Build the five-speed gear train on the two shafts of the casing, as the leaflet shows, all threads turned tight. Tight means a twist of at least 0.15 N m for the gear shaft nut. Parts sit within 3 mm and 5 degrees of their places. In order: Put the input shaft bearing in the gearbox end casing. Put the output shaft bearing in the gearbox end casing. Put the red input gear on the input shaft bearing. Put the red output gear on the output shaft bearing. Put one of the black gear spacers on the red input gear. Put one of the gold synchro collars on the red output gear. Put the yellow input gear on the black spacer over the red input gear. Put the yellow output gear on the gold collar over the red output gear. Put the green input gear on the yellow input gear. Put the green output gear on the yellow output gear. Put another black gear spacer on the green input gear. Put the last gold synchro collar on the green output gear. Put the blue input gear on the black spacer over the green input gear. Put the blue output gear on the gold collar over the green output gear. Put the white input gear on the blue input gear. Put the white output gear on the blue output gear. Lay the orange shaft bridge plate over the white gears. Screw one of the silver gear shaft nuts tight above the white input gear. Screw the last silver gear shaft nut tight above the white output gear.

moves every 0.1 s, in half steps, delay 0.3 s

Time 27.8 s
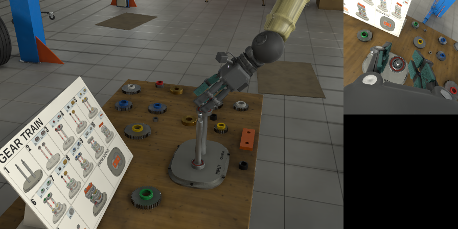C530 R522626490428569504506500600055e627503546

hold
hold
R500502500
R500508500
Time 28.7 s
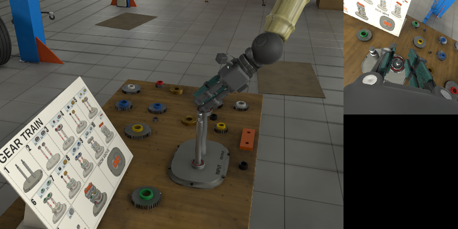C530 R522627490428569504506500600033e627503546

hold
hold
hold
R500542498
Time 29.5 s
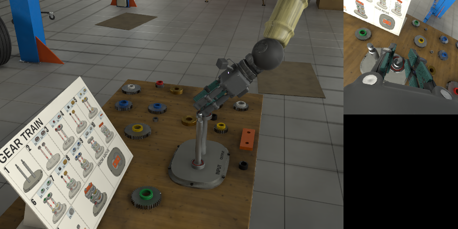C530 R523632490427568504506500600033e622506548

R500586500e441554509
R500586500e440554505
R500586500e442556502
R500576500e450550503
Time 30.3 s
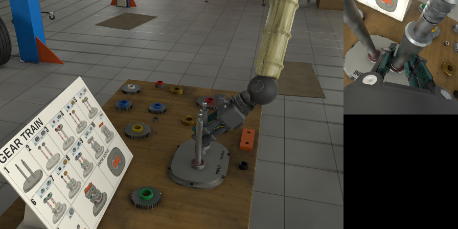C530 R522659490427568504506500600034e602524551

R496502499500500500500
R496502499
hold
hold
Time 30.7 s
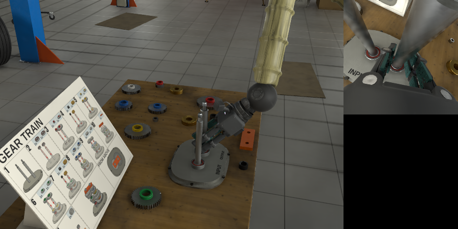C530 R523663490427568504506500600033e599528551

hold
R498502500500500500517
hold
hold
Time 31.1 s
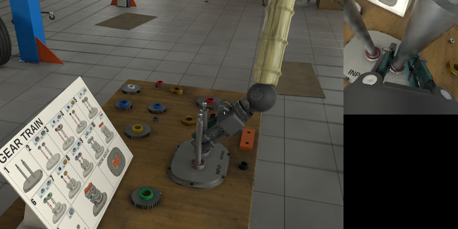C530 R522663490427568504506500600033e599528551

R500502500
R506494499
R526476496
R546458499
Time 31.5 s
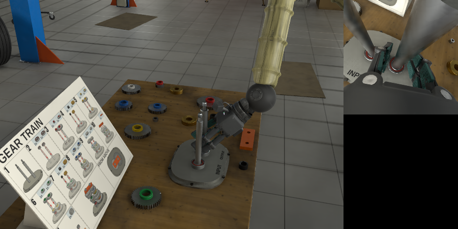C530 R522664490427568504506500600050e599528551

R566444507
R572442524500504500500e567448527
R561462558500514500500e558464540
R541486587500522498500e545482546
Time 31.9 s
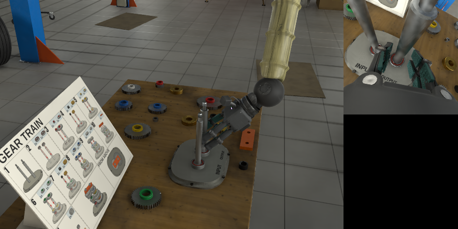C530 R529657490427568504506500600050e603523551

R519500604500524498500e536492551
R503502607500524498500e530500552
R487502609502522500500e526504553
R477504608502520500500e521508547
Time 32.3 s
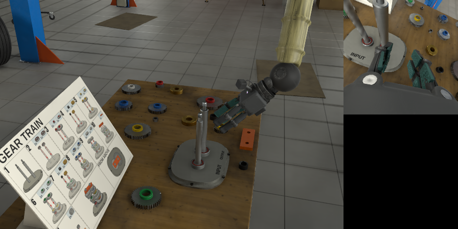C530 R540650504428568511516501599050e615515560

R469506606502520500500e516510542
R460504603500518500500e514512538
R456504599500516500500e509514535
R454504598502518500500e502514530
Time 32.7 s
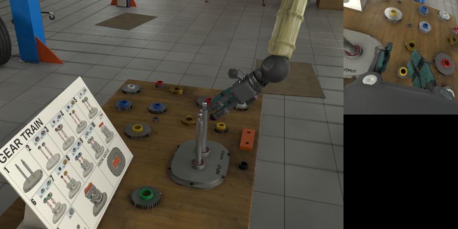C530 R537651527431569522531500595050e621516571

R451506596502518500500
R449506594500518500500
R451504594500518500500e492516515
R451504594500518500500e490518514
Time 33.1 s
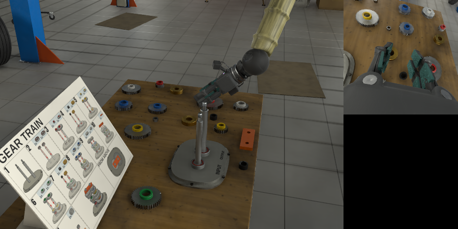C530 R528652549434569531543500590050e624519580

R451506594500518500500e485520510
R451506592502518500500e481522509
R449504594502520500500e479522507
R449504594500520500500e477524505
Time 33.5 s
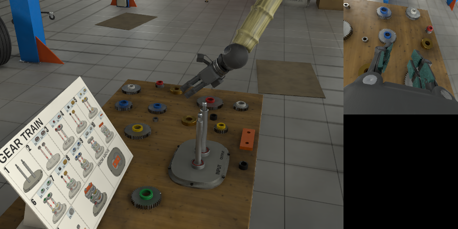C530 R517654570439569539555501584050e622523583

R449504592500518500500e475526506
R451504594500518500500e473528506
R451506594500518500500e471532506
R451506592500518502500e471536508
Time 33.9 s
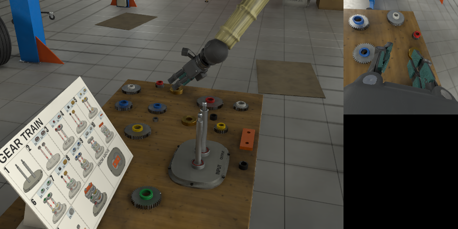C530 R506655590446570547566500575050e618527585

R451504592502518502500e469540509
R453504592502518500500e469544511
R459504579500516500500
R468504559500512502500
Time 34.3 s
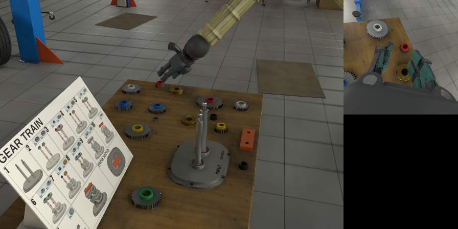C530 R495656611453570554576500565050e612534587

R482500531
R495498507
hold
hold
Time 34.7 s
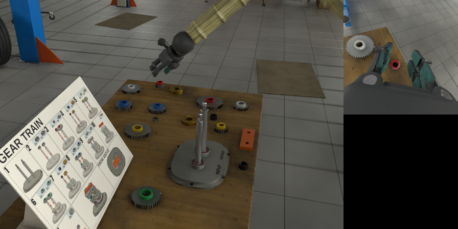C530 R487658626459570559582500557050e606543589

hold
R500502498
R499518494
R499538490
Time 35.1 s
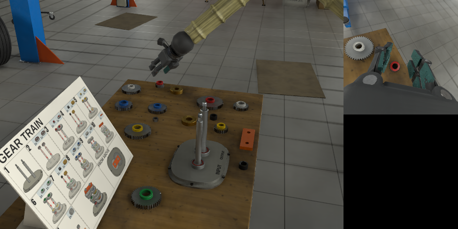C530 R487657627459569559582500557050e606543589

R499546492e480524499
R499542496e484524504
R502522500
R502506498
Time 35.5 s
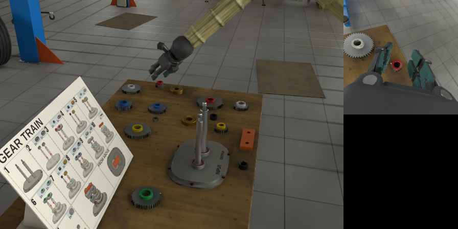C530 R487663625459569559582500557050e604545588

hold
hold
hold
hold
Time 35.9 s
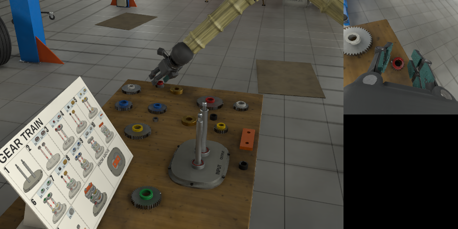C530 R487667625459569559582500557050e601548588

R500498500500500500467
hold
hold
hold
hold
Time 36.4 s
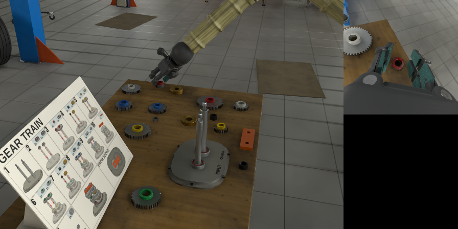C530 R487667625459569559582500557040e601548588

hold
R500484498
R499454496
R505432477500498500500e528460496
R514428441500494500500e531450487
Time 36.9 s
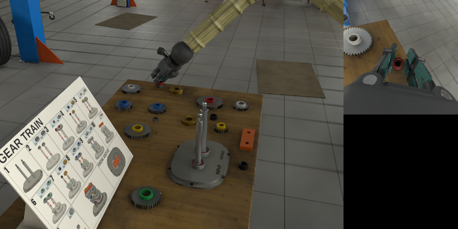C530 R487667625459569559582500557028e602548588

R518440415500492500500e527448474
R518452400500490498500e519450465
R519462394500490498500e517454463
R519464394500490500500e515456463
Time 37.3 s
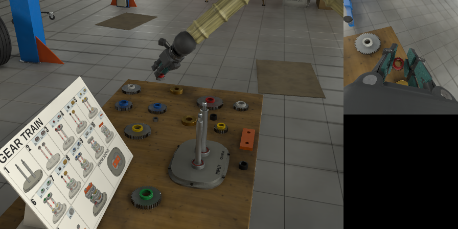C530 R488654617456569557580501560028e607540587

R521466394500490500500e515460463
R519464394500490500500e515460463
R519464396500490498500e515462462
R519464394500490498500e516464459
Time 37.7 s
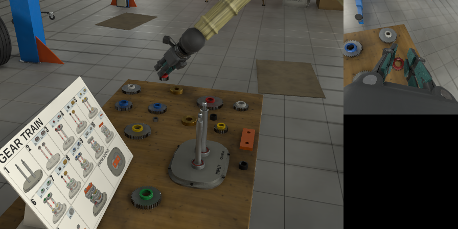C530 R492645595452569554575500566028e611530579

R521464394500490500500e516466459
R521462394500490500500e516466459
R519462396500490500500e514468460
R519464396500488498500e514470460
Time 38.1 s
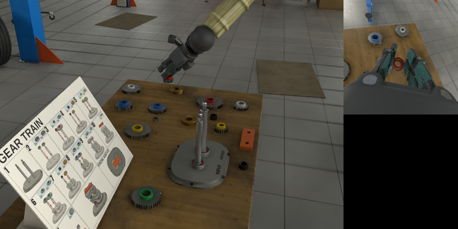C530 R497638573449569551570500571028e614521570

R519466396500488498500e514472458
R519464396498490500500e514474458
R519464394498490500500e514476458
R519462396500490500500e514476458
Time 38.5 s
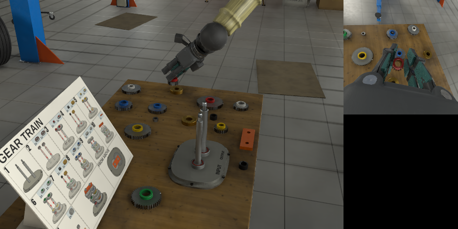C530 R501630551445569547564499577028e617514561

R519464396500490500500e514478456
R521466396500490500500e512480454
R521468396500490500500e512482454
R523470394500490500500e509484452
